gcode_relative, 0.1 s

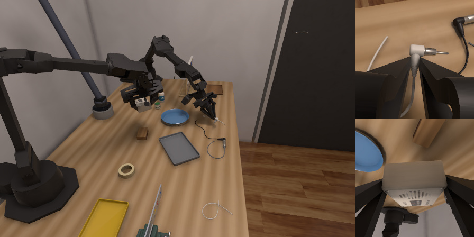R 288 -121 158, -24 42 -87, -78 -61 -8, 56. L 559 18 49, 49 -26 -83, -30 -95 12, 8. Camera 598 -774 558, -21 81 -55, 97 24 -2

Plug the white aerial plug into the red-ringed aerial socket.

T1 G91 G1 X0.0 Y0.0 Z0.0 A0.0 B0.0 C0.0 S45.7
T2 G91 G1 X-14.8 Y1.8 Z15.0 A0.7 B-0.4 C-2.6 S0.0
